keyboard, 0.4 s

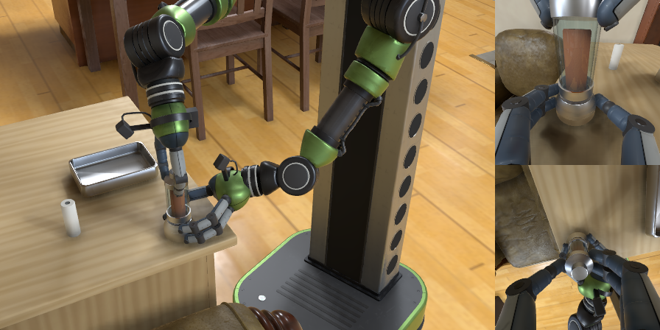R -129 631 872, 0 100 1, -32 -1 95, 33, tips 0 -25 144, 12 24 146, -12 26 146. L -129 730 876, -79 23 -56, -57 7 82, 47, tips 0 32 145, 12 -30 146, -12 -35 145. Base. Camera 751, 0 57 82, 100 1 0

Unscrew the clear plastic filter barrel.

R> d1 w1 q48 x15 thumb 0 1 0 middle 0 1 1 L> x15
